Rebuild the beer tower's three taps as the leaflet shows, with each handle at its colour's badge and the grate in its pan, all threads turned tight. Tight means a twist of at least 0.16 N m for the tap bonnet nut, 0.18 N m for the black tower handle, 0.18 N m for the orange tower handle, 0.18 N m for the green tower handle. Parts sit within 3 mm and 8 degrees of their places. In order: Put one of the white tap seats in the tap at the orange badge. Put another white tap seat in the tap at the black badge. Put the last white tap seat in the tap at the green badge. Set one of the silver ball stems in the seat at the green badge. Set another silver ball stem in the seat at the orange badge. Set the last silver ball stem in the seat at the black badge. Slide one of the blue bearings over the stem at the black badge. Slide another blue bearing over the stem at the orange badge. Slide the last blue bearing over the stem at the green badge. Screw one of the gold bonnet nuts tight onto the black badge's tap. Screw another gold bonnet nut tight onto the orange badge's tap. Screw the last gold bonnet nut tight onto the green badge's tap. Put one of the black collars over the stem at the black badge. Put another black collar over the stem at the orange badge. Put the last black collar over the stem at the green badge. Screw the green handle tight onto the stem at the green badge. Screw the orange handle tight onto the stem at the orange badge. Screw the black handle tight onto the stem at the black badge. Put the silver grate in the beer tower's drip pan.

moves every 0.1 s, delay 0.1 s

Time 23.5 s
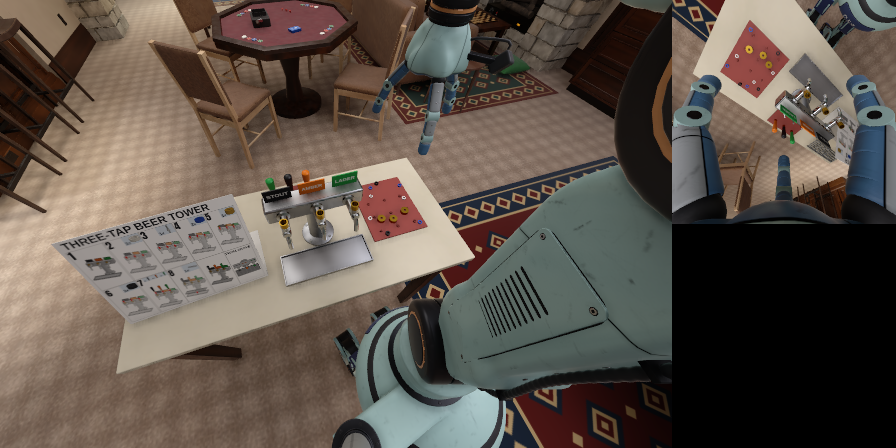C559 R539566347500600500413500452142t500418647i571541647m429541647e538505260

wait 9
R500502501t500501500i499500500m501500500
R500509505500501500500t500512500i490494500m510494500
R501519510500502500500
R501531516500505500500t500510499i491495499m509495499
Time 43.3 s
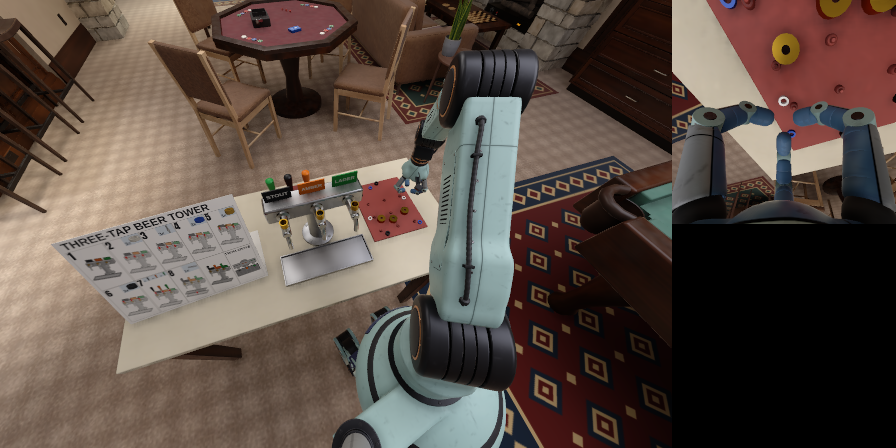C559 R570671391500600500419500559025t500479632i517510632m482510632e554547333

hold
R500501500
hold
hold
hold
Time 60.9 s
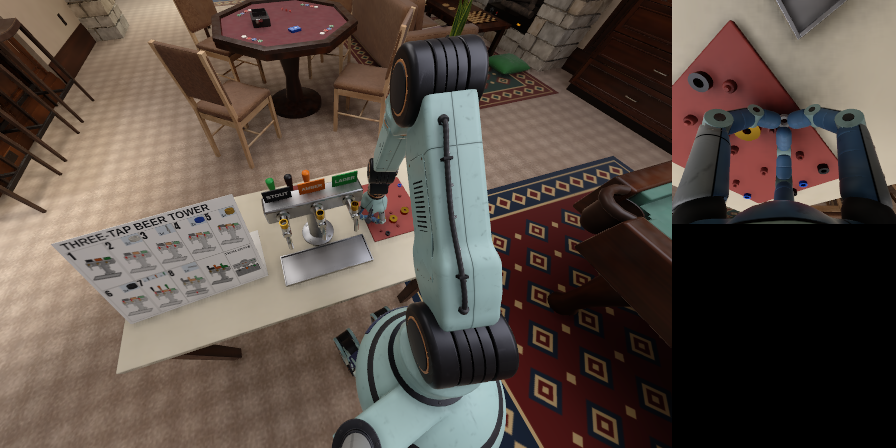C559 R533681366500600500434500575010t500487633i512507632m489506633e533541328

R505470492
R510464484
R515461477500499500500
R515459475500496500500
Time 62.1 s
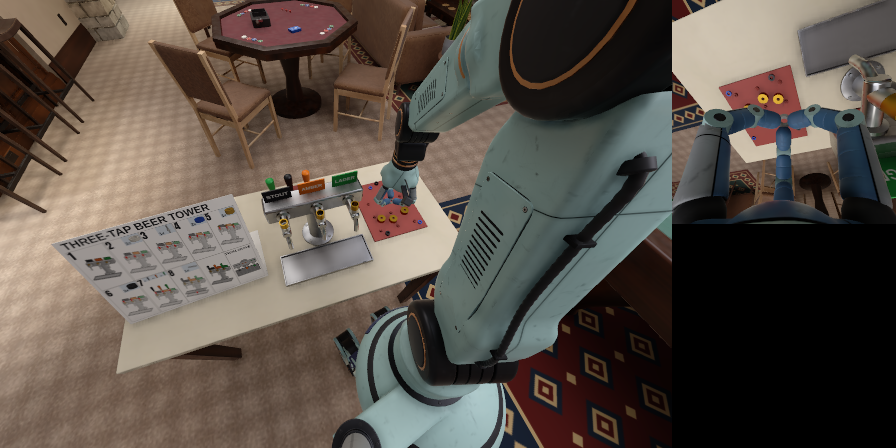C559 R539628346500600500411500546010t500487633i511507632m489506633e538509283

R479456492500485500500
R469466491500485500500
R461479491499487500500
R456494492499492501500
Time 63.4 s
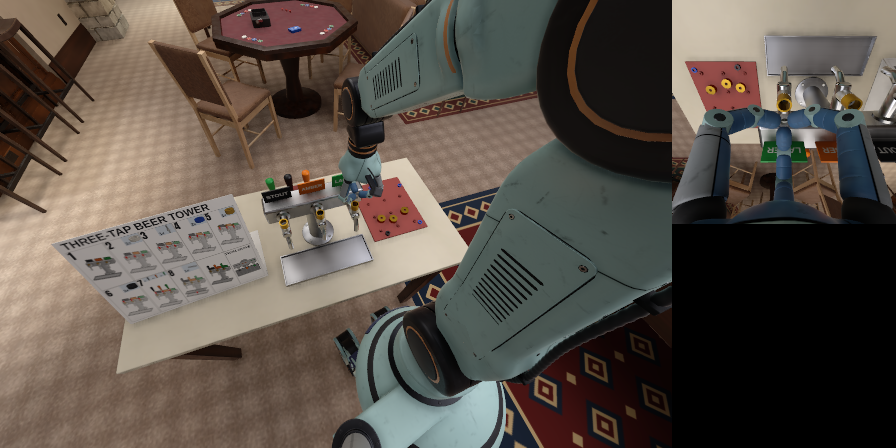C559 R513615340500600500402500522010t500487633i512507633m489506632e537506271

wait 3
R499502500
R499504500
R500505500
R500505500
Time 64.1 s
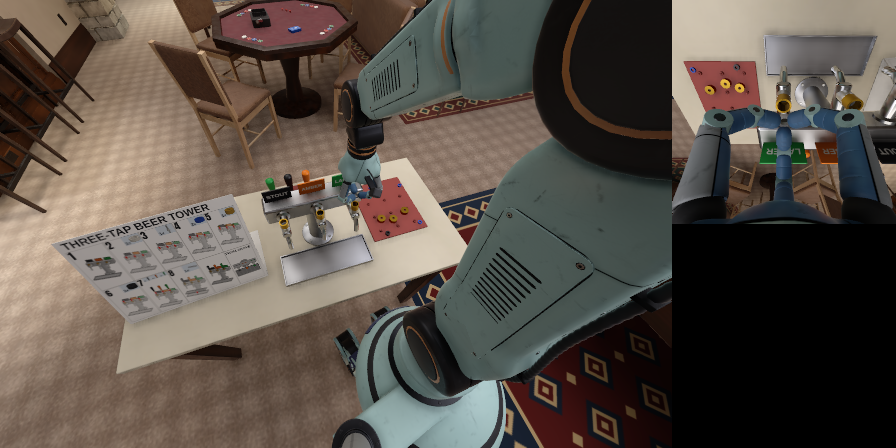C559 R513617340500600500402500522010t500487633i512507633m489506632e537506272

R500506499i496496496m505499498
R500506499
R500505500
R500505500
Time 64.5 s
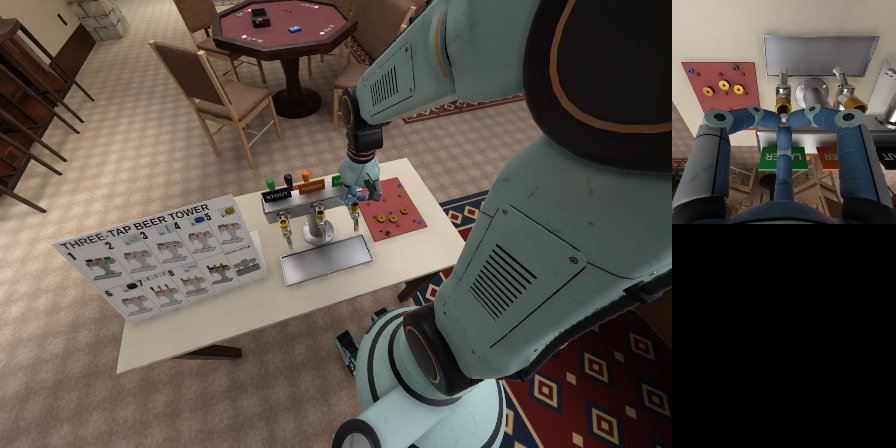C559 R513619340500600500402500522010t500487633i512506633m490506633e536506273

R500506500t500502498i496497498m502499499
R500506500
R500505500i496497497
R500505500
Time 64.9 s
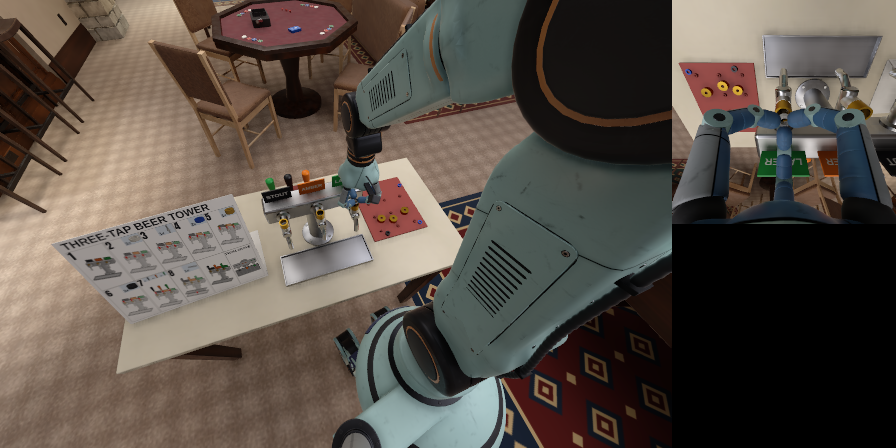C559 R513621340500600500402500522010t500487632i512506633m490506633e536507274

R500505500
R500505500
R500505500
R500504500
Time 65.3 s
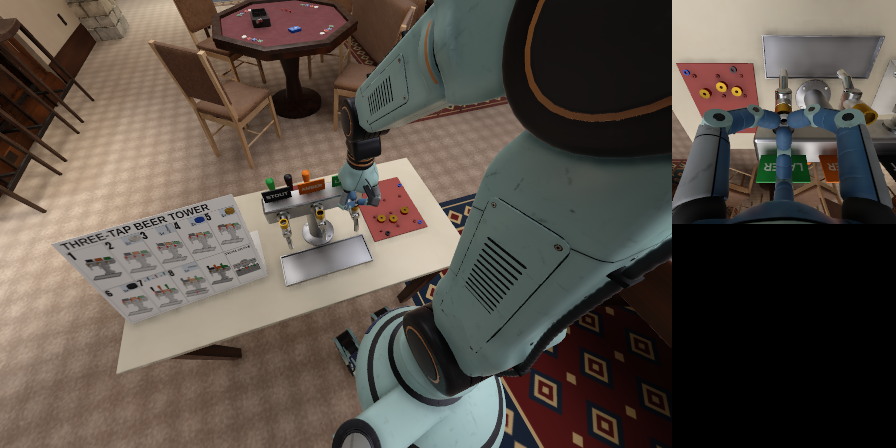C559 R513624340500600500402500522010t500487632i512506632m489506633e535507276

R500503500
R500500500
Ri498498499m504499498
hold
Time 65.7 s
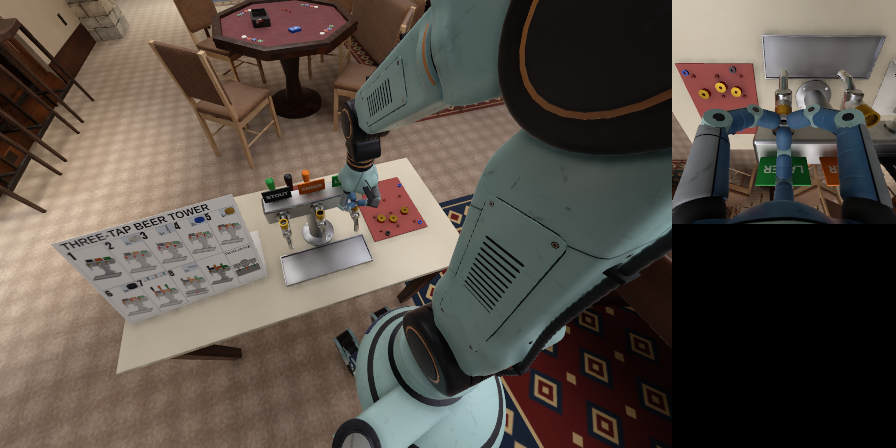C559 R513624340500600500402500522010t500487632i511506632m489506633e535507276

hold
hold
hold
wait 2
Rm503498497
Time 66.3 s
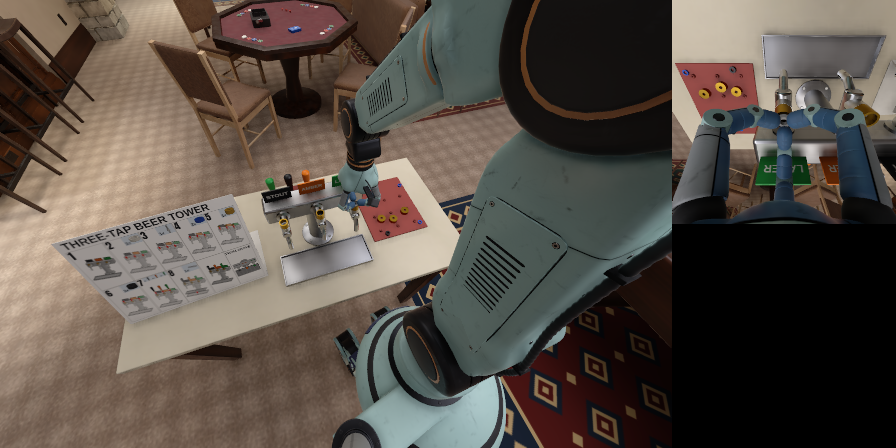C559 R513624340500600500402500522010t500487632i511506632m490507633e535507276

hold
R500500499m504497497
Ri497499499
R501501499m504497497
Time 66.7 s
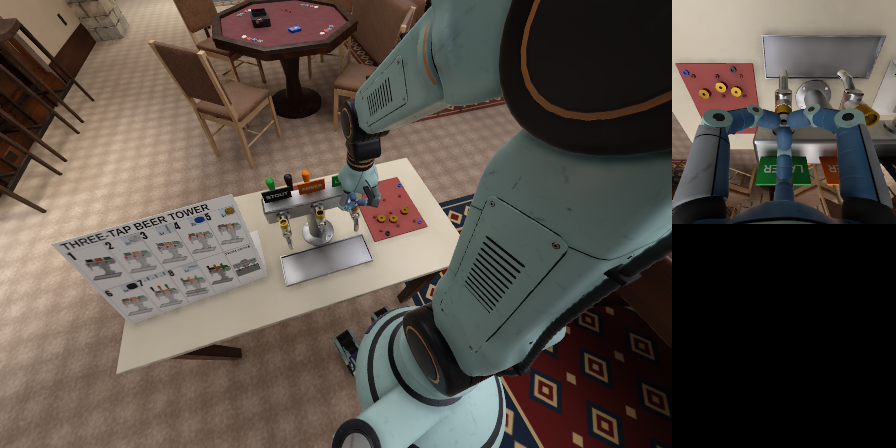C559 R513624340500600500402500522010t500487632i512506632m489507633e535507276

R501501500
R501501501
hold
R500500501i497498498
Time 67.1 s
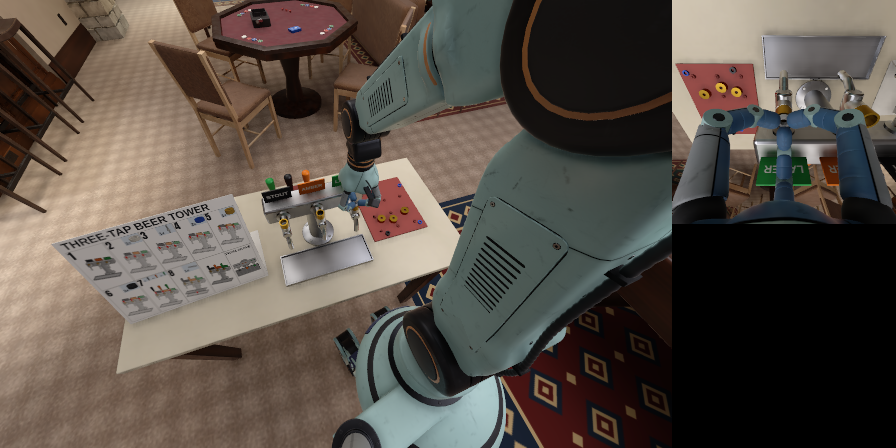C559 R513624340500600500402500522010t500487632i511506632m489507633e535507276

R499500501t500503499i496498498m505496496
hold
R499500500t500503498
R499500499t500502498i498499499m504497497
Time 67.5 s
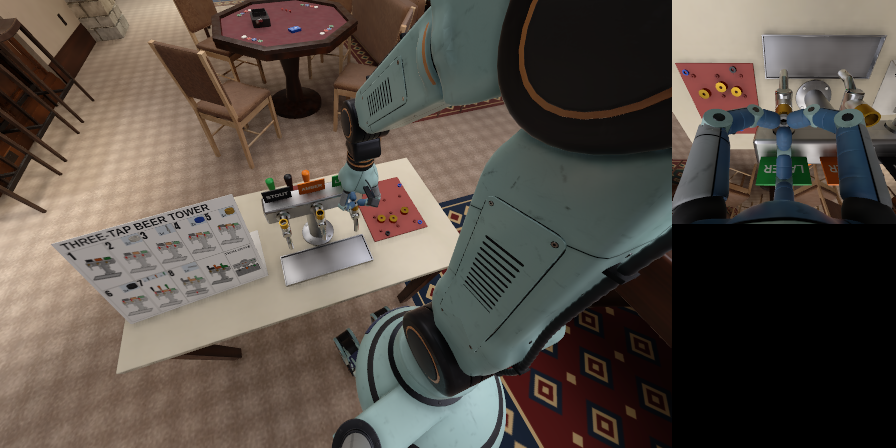C559 R513624340500600500402500522010t500487633i511506632m489506633e535507276

R500500499
R501501500
hold
R500500500
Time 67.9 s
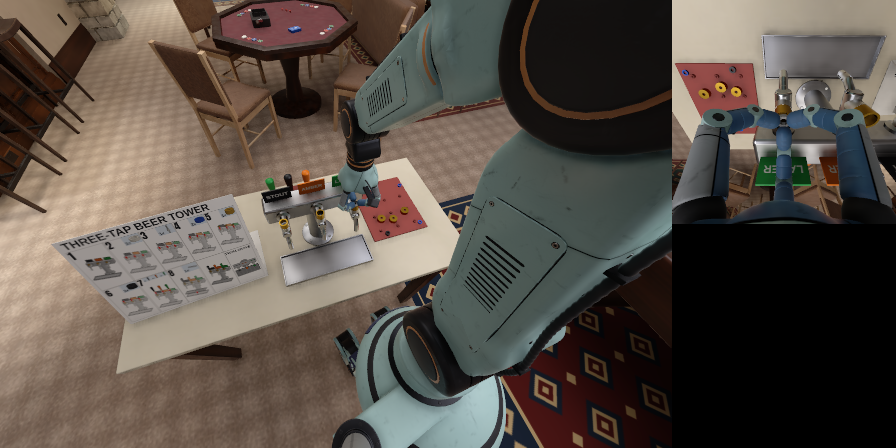C559 R513624340500600500402500522010t500486632i511506633m489506633e535507276

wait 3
R500501500
hold
R500502500
hold
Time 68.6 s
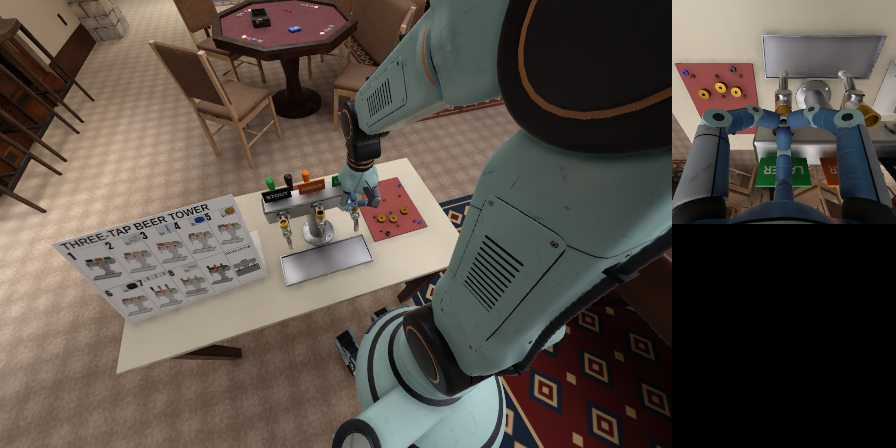C559 R513625340500600500402500522010t500486632i511506633m489506633e535507276

R500500500
Ri497499498
Rt500503499m503497497
hold
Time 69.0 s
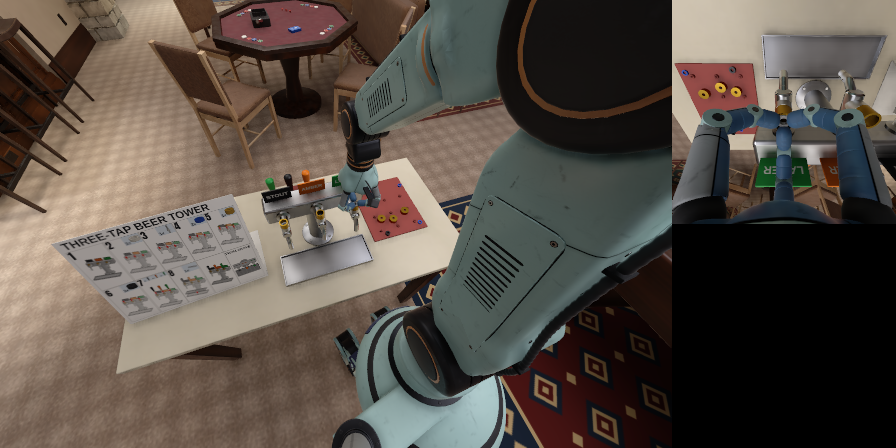C559 R513625340500600500402500522010t500486632i511506633m489506633e535507276

hold
hold
hold
Rt500501499i499499499m502499499
R500499500t500499500i501500500m500501500
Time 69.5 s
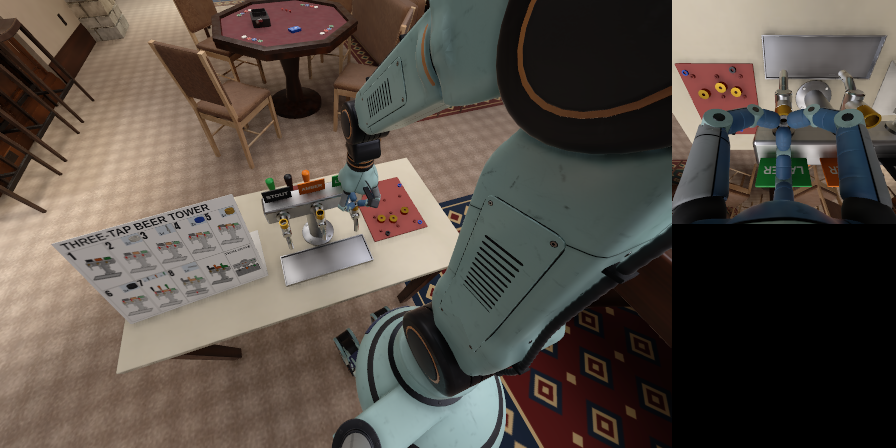C559 R513625340500600500402500522010t500487633i511506633m489506632e535507277

Rt500497500i502501500m498501500
Rt500495500i504503500m496502500
Rt500494500i506504500m493504500
hold
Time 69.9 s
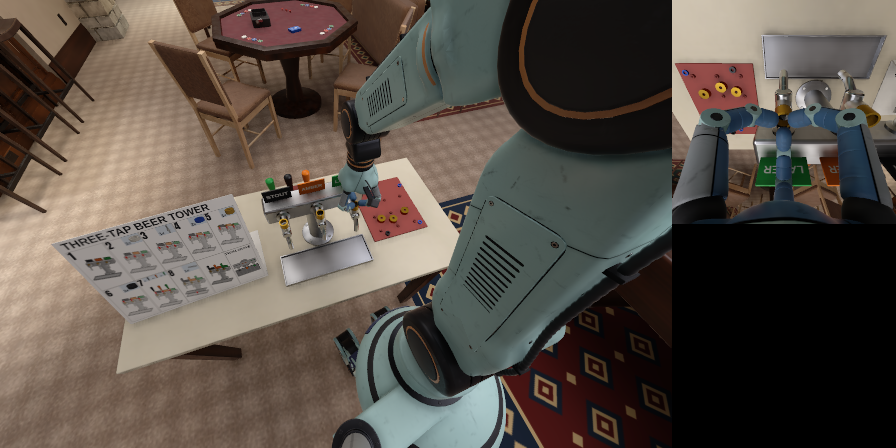C559 R513625340500600500402500522014t500484633i513507633m488507632e535507276

hold
R499491502t500501500i499500500m501500500
R495481506500499500500
R487475515500495500500m501499500
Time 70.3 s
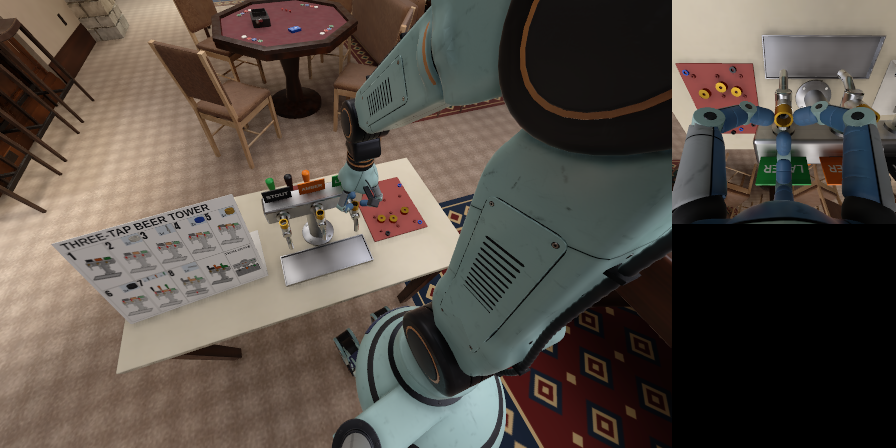C559 R513623340500600500402500522024t500480633i518510633m483510632e535507276

R479474525500490500500t500501500
R472477533500486500500
R469483537500484500500
R468490539500483500500
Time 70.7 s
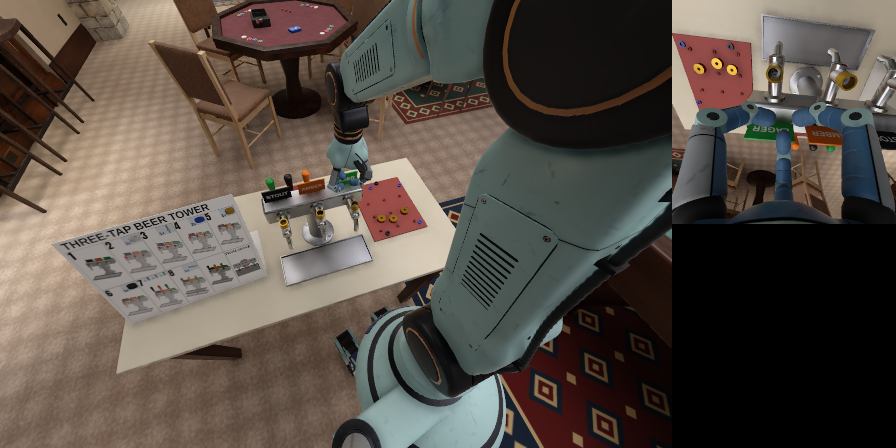C559 R504612350500600500400500509021t500481633i516509632m484509632e533508280

R467498539500482500500
R467509538501481501500
R469520536501481501500
R475531531501481500500
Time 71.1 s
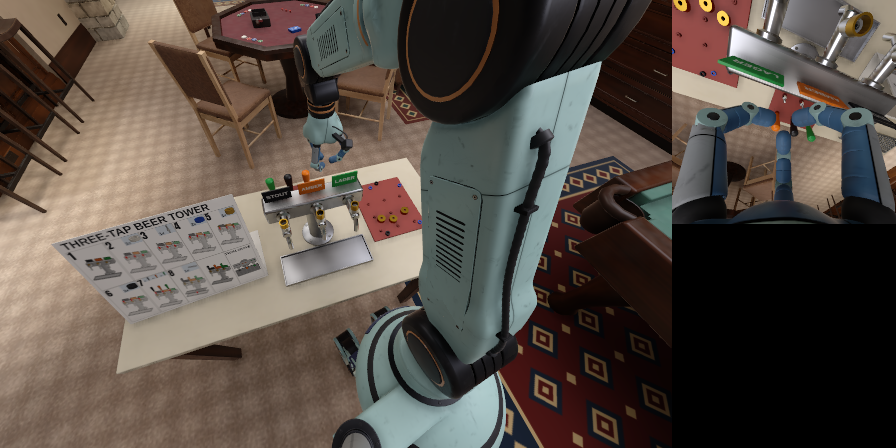C559 R490611367500600499402500481021t500482633i516509632m484509632e525516295

R479540525501481500500
R483546519501481501500
R488548514501481501500
R492551510501482501500
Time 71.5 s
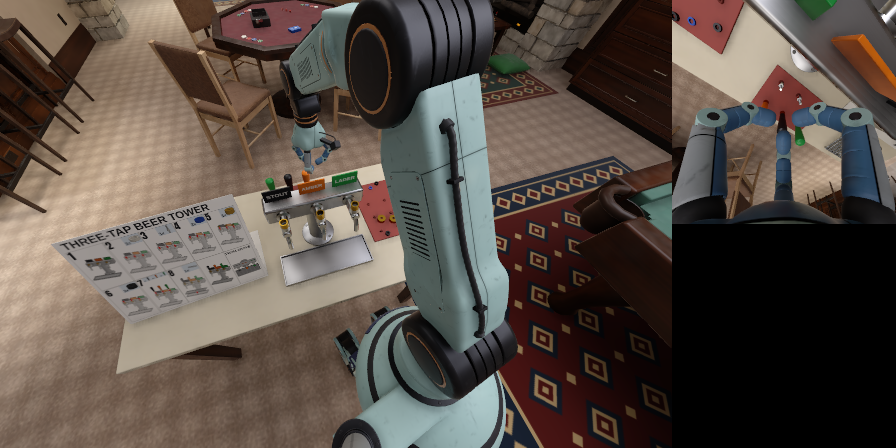C559 R481627378501600499411500454021t500482633i516509632m484509632e516527309

R495553507501483501500
R497550504501485501500
R499547502501487500500
R500537500500491500500
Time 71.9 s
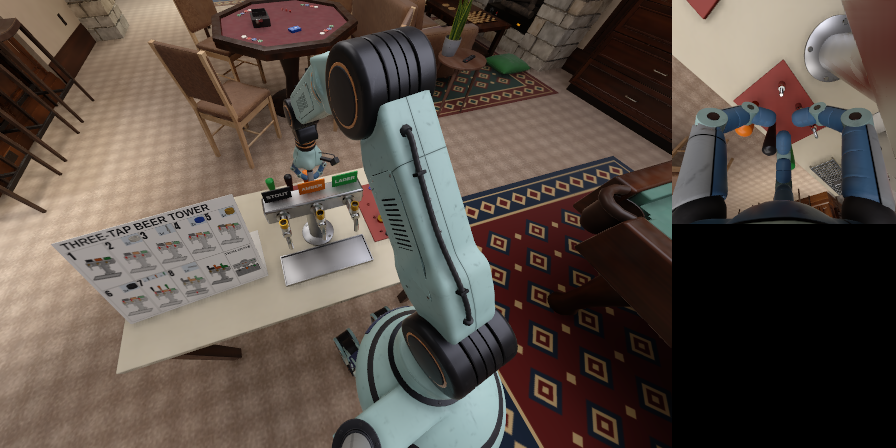C559 R478649382500600500426500433021t500482633i516509632m484509632e511538318

R500524500500495500500
R500512500501497500500
R500505500
hold
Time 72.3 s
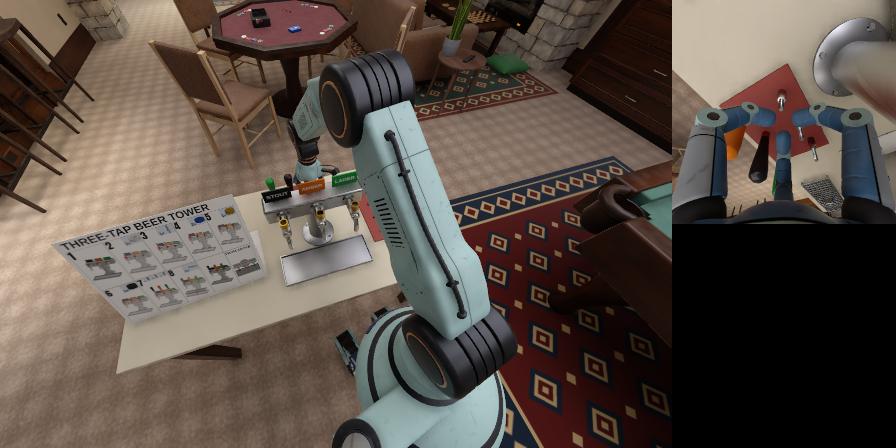C559 R478660382500600500433500426021t500482633i516509632m484509632e509544322

hold
hold
R499508501
R499516502499500501500
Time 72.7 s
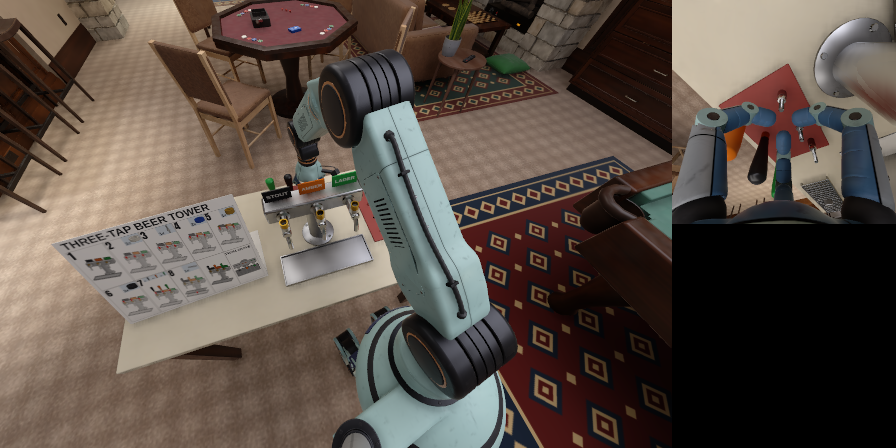C559 R478661382500600500433501426021t500482633i516509632m484509632e509544322

R499521503
R499522503500501500500
R499519501
R500515500
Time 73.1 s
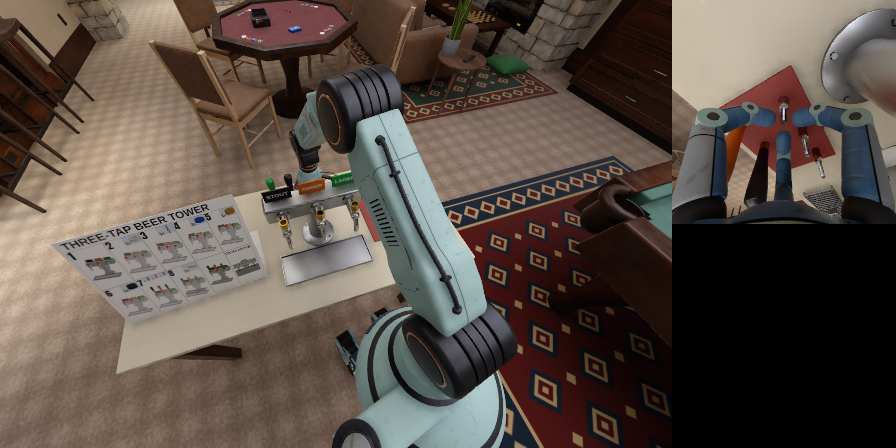C559 R477670383500600499432499426021t500482633i516509632m484509632e507549325

R500510500
R500507500
hold
hold
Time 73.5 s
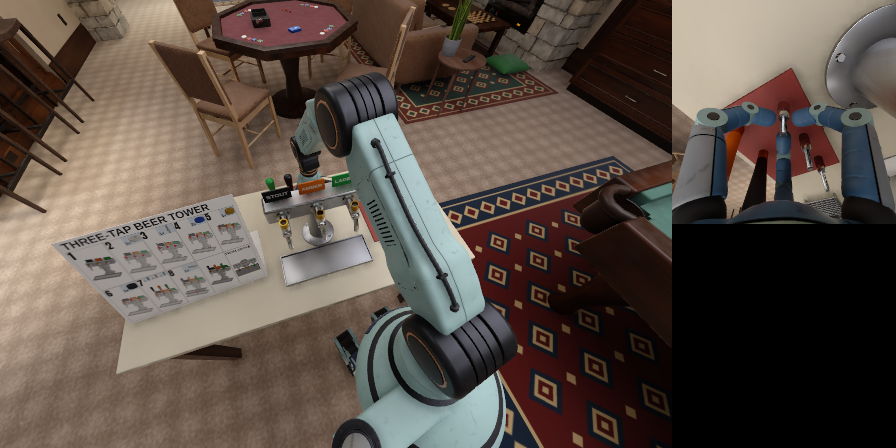C559 R477674383500600499432500427021t500482633i516509632m484509632e507552327

Rt500505500i496498500m504498500
hold
Rt500505500i496498500m504498500
Rt500504500i496497500m504498500
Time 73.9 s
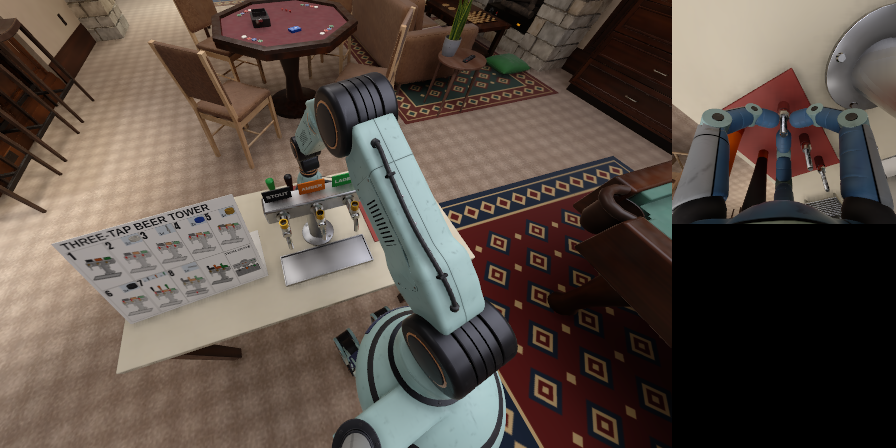C559 R477674383500600500432500427014t500486633i513508633m487507632e507552327

Rt500504500i496497500m504498500
Rt500504500i496497500m504498500
Rt500505500i495498500m504498500
Rt500500499i499500499m501500499
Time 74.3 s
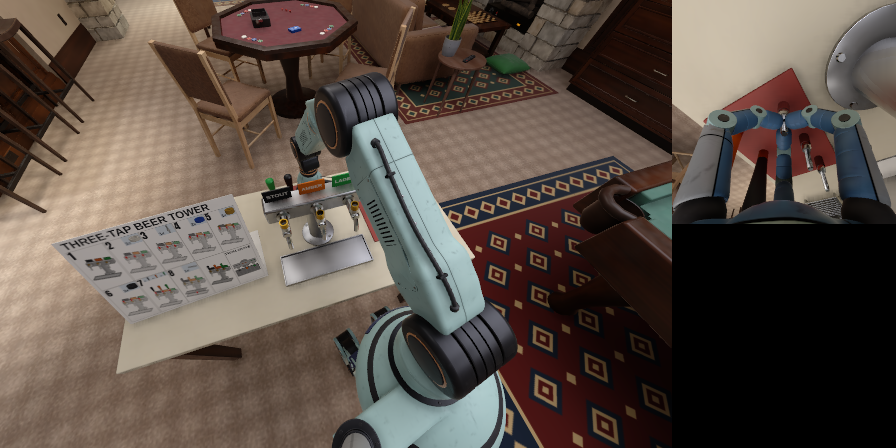C559 R477674383500600500432500427005t500490633i509505633m490506633e507552327

Rt500502498i497498497m504498497
Rt500504496i494496494m507496494
Ri493496494
Ri493497495
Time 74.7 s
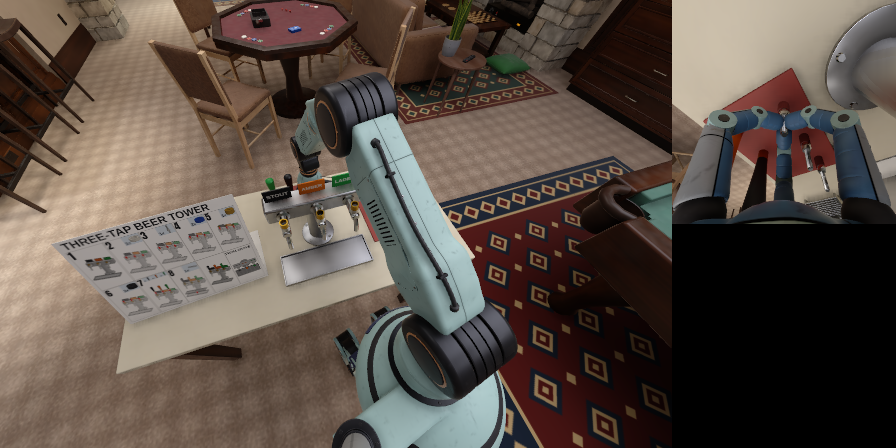C559 R477674383500600500432500427003t500491632i508504632m491505632e507552327

hold
Ri494497496
hold
R500499500
R500494500
R500487500
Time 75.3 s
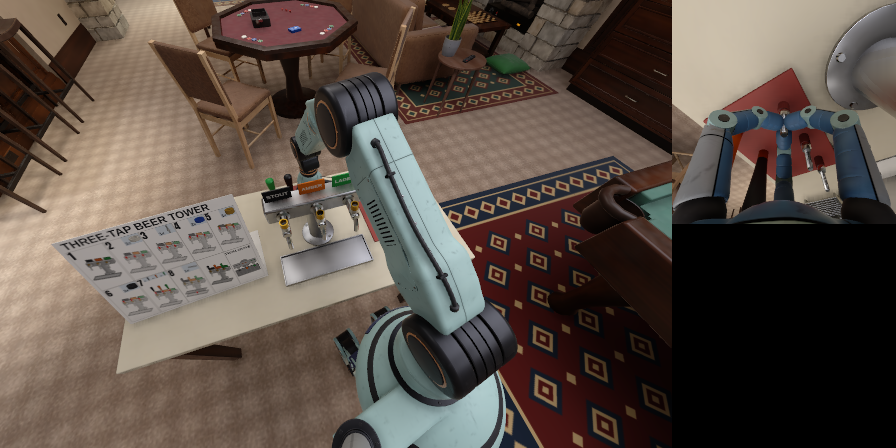C559 R477674383500600500432500427003t500491632i508504632m491505632e507552327

R500479500
R500472499
R500461499
R501452499
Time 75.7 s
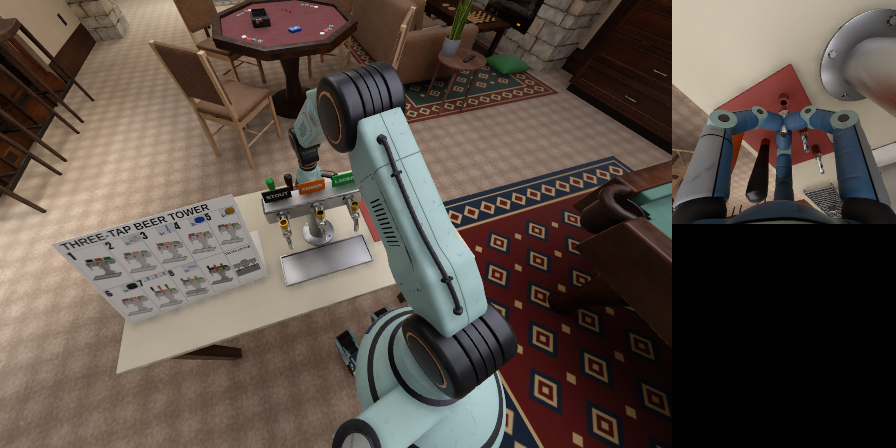C559 R477665383500600500432500427003t500491632i508504632m491505632e508547324

R502447498
R503445497
R504446496
R506447494
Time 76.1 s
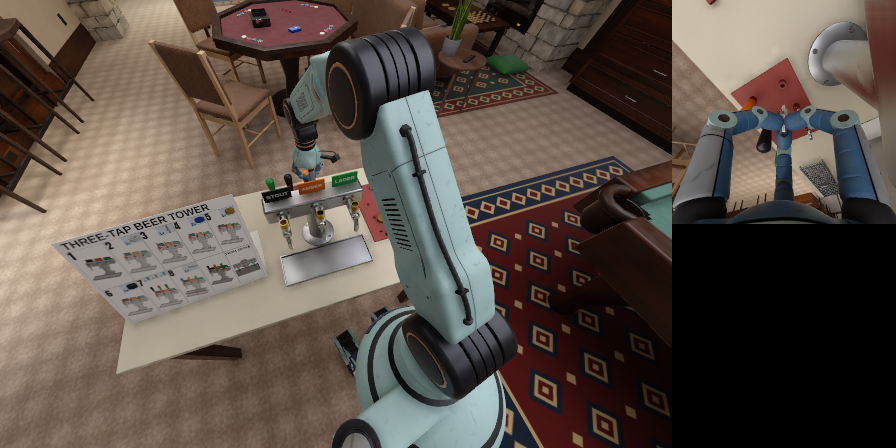C559 R478643382500600500432500427003t500491632i508504632m491505632e512535316

R508448491
R510448488
R513450484
R516452480
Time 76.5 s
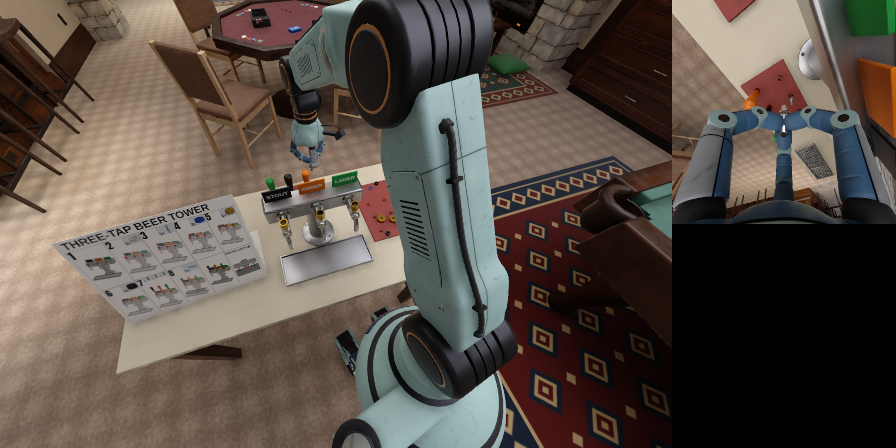C559 R481620378500600500432500427003t500491632i508504632m491505632e518525307

R521459474
R526467469
R530478464
R534490460m506495495
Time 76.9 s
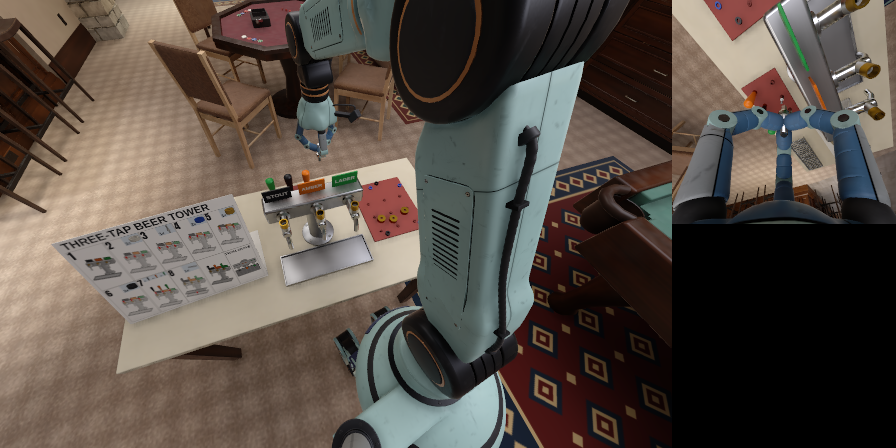C559 R490602367499600500432500427003t500491632i508504632m491505632e526514292

R534503459
R533514461
R531523464
R527527468
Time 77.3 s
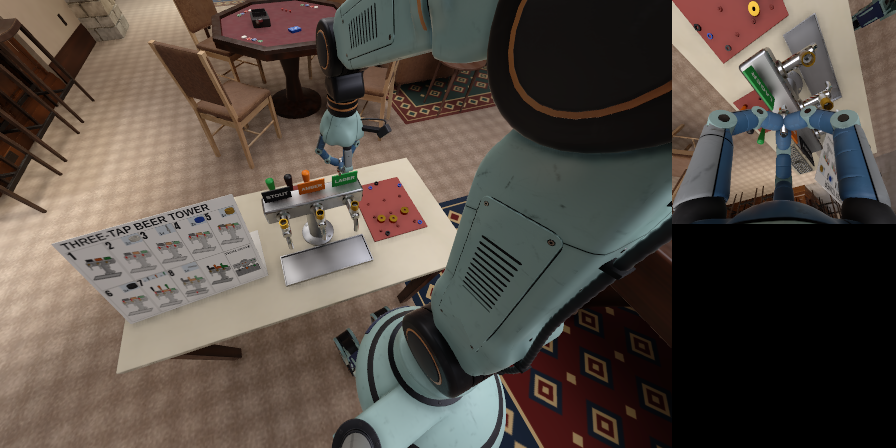C559 R504602350499600500432500427003t500491632i508504632m491505632e535507276

R518524478
R509519489
R503511496
R501505498
